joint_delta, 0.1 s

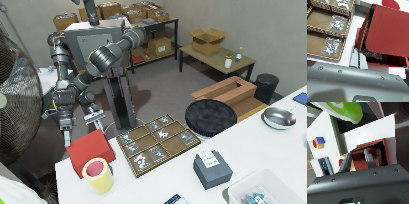R joints 45 -7 -18 84 -33 -100 -64, 688 -78 992, 54 -5 -84, -77 -43 -47, 38. L joints 95 -20 -130 84 -82 -23 49, 569 37 910, 61 35 -71, 49 -87 -1, 2. Torso joints 773. Base. Camera 1217 359 1618, -78 -3 -62, 3 100 -8

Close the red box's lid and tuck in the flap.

R512496496466501492496498 L502504501506505495499498 B500500500
